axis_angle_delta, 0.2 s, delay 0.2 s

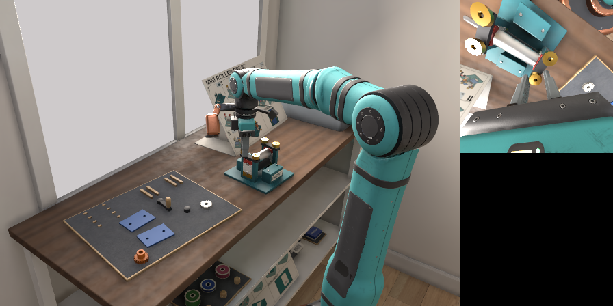R 446 -316 113, 0 0 -100, -45 89 0, 29. Camera 32 795 740, 34 -81 -47, -92 -39 2

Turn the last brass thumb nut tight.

position: 0.0 0.0 0.0; rotation: 0.00 0.00 1.00 59.0
